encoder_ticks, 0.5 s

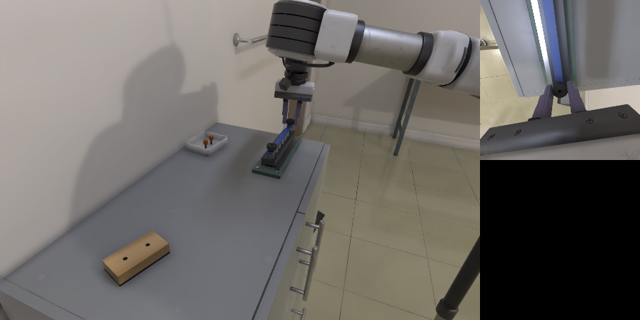R joints -34 99 99 108 84 78 -1, 693 -160 79, 0 0 -100, 95 30 0, 26. Torso joints 641. Base. Camera 322 676 419, 49 -73 -48, -82 -57 3
1665,3172,3178,3278,3008,2939,2040,26,641,0,0,2048

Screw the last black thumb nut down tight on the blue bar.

1662,3152,3163,3276,3023,2960,2835,0,641,0,0,2048
